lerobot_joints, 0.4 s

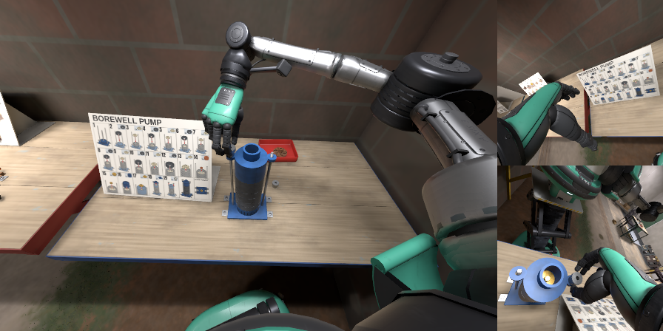R joints 105 38 -92 84 133 -94 -90, 451 -106 1035, 0 0 -100, -75 66 0, 30, tips 15 24 124, 24 69 125, 6 69 126, -10 40 66, -21 39 59. L joints 91 62 -39 120 79 -110 47, 426 247 1210, 0 0 -100, -100 0 0, 96, tips 15 12 123, 21 -106 124, 4 -106 125, -13 -107 122, -28 -104 102. Torso joints 253. Base. Head -20 40. Camera 129 -29 1307, 64 -26 -72, -34 -94 4
{"right_j1.pos": 104.6, "right_j2.pos": 38.3, "right_j3.pos": -91.9, "right_j4.pos": 84.0, "right_j5.pos": 133.0, "right_j6.pos": -94.3, "right_j7.pos": -90.1, "right_grip.pos": 31, "right_thumb_x.pos": 15.4, "right_thumb_y.pos": 24.0, "right_thumb_z.pos": 124.4, "right_index_x.pos": 23.6, "right_index_y.pos": 68.9, "right_index_z.pos": 125.5, "right_middle_x.pos": 6.0, "right_middle_y.pos": 69.1, "right_middle_z.pos": 125.6, "right_ring_x.pos": -9.8, "right_ring_y.pos": 40.0, "right_ring_z.pos": 66.2, "right_little_x.pos": -21.1, "right_little_y.pos": 39.2, "right_little_z.pos": 59.2, "left_j1.pos": 91.5, "left_j2.pos": 62.0, "left_j3.pos": -38.9, "left_j4.pos": 119.7, "left_j5.pos": 79.2, "left_j6.pos": -109.6, "left_j7.pos": 47.2, "left_grip.pos": 100, "left_thumb_x.pos": 15.1, "left_thumb_y.pos": 12.0, "left_thumb_z.pos": 123.1, "left_index_x.pos": 21.1, "left_index_y.pos": -105.7, "left_index_z.pos": 124.2, "left_middle_x.pos": 4.0, "left_middle_y.pos": -106.2, "left_middle_z.pos": 125.3, "left_ring_x.pos": -12.5, "left_ring_y.pos": -106.9, "left_ring_z.pos": 121.5, "left_little_x.pos": -28.1, "left_little_y.pos": -104.4, "left_little_z.pos": 102.2, "t1.pos": 253.4, "forward.pos": 0.0, "left.pos": 0.0, "turn_left.pos": 0.0, "pan.pos": -20.0, "tilt.pos": 40.1}

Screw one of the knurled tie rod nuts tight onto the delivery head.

{"right_j1.pos": 110.7, "right_j2.pos": 22.1, "right_j3.pos": -102.2, "right_j4.pos": 73.8, "right_j5.pos": 129.6, "right_j6.pos": -115.4, "right_j7.pos": -135.4, "right_grip.pos": 31, "right_thumb_x.pos": 15.3, "right_thumb_y.pos": 24.3, "right_thumb_z.pos": 124.4, "right_index_x.pos": 23.5, "right_index_y.pos": 68.2, "right_index_z.pos": 125.6, "right_middle_x.pos": 6.0, "right_middle_y.pos": 69.1, "right_middle_z.pos": 125.6, "right_ring_x.pos": -9.8, "right_ring_y.pos": 40.0, "right_ring_z.pos": 66.3, "right_little_x.pos": -21.3, "right_little_y.pos": 39.2, "right_little_z.pos": 59.0, "left_j1.pos": 91.3, "left_j2.pos": 62.1, "left_j3.pos": -38.8, "left_j4.pos": 119.8, "left_j5.pos": 79.2, "left_j6.pos": -109.4, "left_j7.pos": 47.3, "left_grip.pos": 100, "left_thumb_x.pos": 15.1, "left_thumb_y.pos": 12.0, "left_thumb_z.pos": 123.1, "left_index_x.pos": 21.1, "left_index_y.pos": -105.7, "left_index_z.pos": 124.2, "left_middle_x.pos": 4.0, "left_middle_y.pos": -106.2, "left_middle_z.pos": 125.3, "left_ring_x.pos": -12.5, "left_ring_y.pos": -106.9, "left_ring_z.pos": 121.5, "left_little_x.pos": -28.1, "left_little_y.pos": -104.4, "left_little_z.pos": 102.2, "t1.pos": 254.4, "forward.pos": 0.0, "left.pos": 0.0, "turn_left.pos": 0.0, "pan.pos": -20.0, "tilt.pos": 40.1}
